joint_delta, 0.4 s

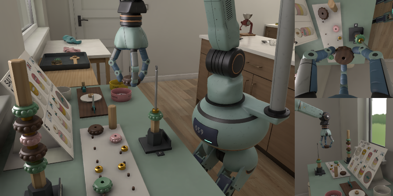R joints -8 5 96 -1 69 -123, 431 60 241, 1 1 -100, -66 75 0, 51, tips 0 -33 146, 28 17 146, -30 17 146. Torso joints 234. Camera 765 679 460, -49 -79 -37, -85 53 1

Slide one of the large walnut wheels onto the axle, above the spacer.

R471408512494583574485t500512497i486492495m514492495
